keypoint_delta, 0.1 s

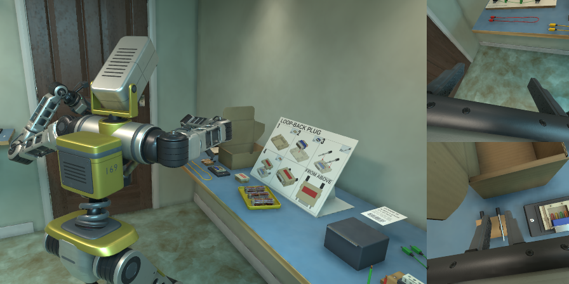R 2 483 1427, 51 82 25, 44 0 -90, 24. L -542 291 1408, 47 59 66, 55 39 -74, 110. Camera 536, 1 28 96, 100 -3 0

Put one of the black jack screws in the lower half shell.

R512513506503500495498500506 L500500500
